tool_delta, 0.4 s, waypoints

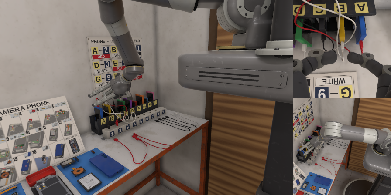R -213 278 1003, -55 68 49, -72 -9 -68, 18, tips 0 -22 157, 30 125 157, 0 20 160, -30 125 157. Base. Camera 1267, -1 27 96, 100 4 0

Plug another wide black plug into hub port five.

R554415412534525533509t500496500i500500500m500504500r500500500 B500500500
